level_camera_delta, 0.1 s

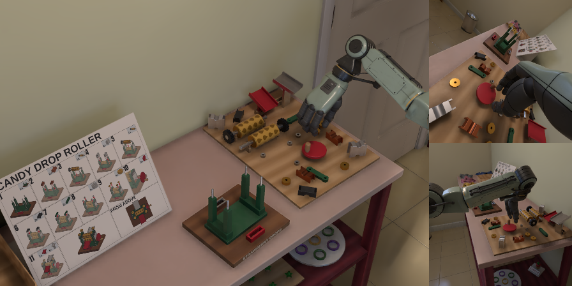R 315 1254 1518, -8 99 10, -77 0 -63, 31, tips 20 31 149, 27 81 150, 5 81 150, -16 82 145. Base. Camera 1358, 0 66 75, 100 0 0

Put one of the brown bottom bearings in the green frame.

R536518526500503499499t500500500i500500499m500500500r500500500
